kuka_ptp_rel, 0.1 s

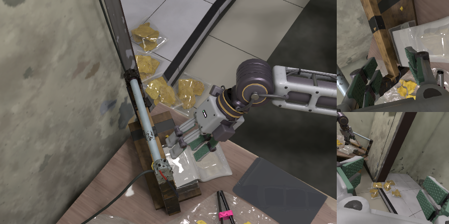R joints -27 13 -5 127 -95 46 -80, 433 -61 265, 55 83 -7, 83 -54 12, 112. L joints -14 21 35 101 7 -62 118, 428 726 124, 40 54 -74, -44 -60 -67, 60. Torso joints 18. Camera 65 1116 1091, 39 -38 -84, -80 -59 -11

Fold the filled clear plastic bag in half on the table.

R: PTP_REL {A1 -0.01, A2 -0.02, A3 -0.01, A4 -0.07, A5 0.04, A6 -0.01, A7 -0.10}
L: PTP_REL {A1 0.13, A2 0.27, A3 -0.69, A4 -1.51, A5 -0.25, A6 1.31, A7 0.62}
